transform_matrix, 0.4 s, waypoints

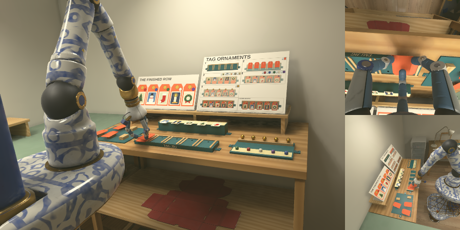R 469 52 908, 25 -1 -97, 44 89 10, 36, tips 0 -29 146, 23 17 146, -17 10 144. Base. Camera -402 -580 1248, 85 46 -24, 46 -89 -9
matrix: -0.863 0.439 0.250 0.469 0.451 0.893 -0.014 0.052 -0.230 0.101 -0.968 0.908; gripper: 0.036; thumb: 0.000 -0.029 0.146; index: 0.023 0.017 0.146; middle: -0.017 0.010 0.144
base: 0.000 0.000 0.000

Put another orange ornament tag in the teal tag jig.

matrix: -0.867 0.437 0.241 0.431 0.445 0.895 -0.020 0.007 -0.224 0.090 -0.970 0.905; gripper: 0.021; thumb: 0.000 -0.023 0.144; index: 0.018 0.011 0.144; middle: -0.017 0.009 0.144
base: 0.000 0.000 -0.001
